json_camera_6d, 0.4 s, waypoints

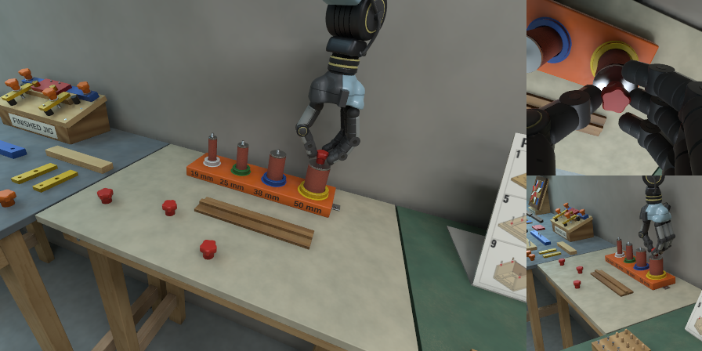R 141 -60 624, -11 86 49, 99 11 3, 25, tips 0 -24 176, 30 16 176, 0 24 178, -30 17 176. Camera 384, 12 -86 -49
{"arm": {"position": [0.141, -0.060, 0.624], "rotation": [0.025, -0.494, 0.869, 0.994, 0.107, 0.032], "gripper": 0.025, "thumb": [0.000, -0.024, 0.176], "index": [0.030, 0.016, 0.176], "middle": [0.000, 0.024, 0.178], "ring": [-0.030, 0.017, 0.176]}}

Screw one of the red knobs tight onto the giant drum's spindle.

{"arm": {"position": [0.143, -0.061, 0.625], "rotation": [-0.198, -0.507, 0.839, 0.974, -0.008, 0.225], "gripper": 0.028, "thumb": [0.000, -0.025, 0.176], "index": [0.030, 0.018, 0.176], "middle": [0.000, 0.026, 0.178], "ring": [-0.030, 0.019, 0.176]}}
